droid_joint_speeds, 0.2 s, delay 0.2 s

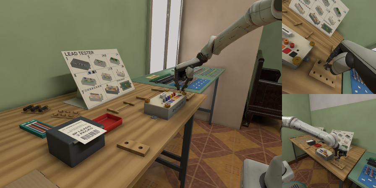R joints 53 18 95 29 56 -91, 534 -418 58, 7 0 -100, 100 -4 7, 0, tips 21 53 176, 23 81 178, 9 62 92, -14 59 82, -31 59 74. Torso joints 320. Base. Camera 255 513 317, 49 -82 -31, -85 -52 2

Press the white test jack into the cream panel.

[-0.23, -0.45, 0.35, -0.10, -0.08, 0.32, 1.00, 0.000, 0.000, 0.000, 0.000, 0.000, 0.000, 0.000, 0.000, 0.000, 0.000, 0.000, 0.000, 0.000, 0.000, 0.000, 0.000, 0.000, 0.000, 0.00]
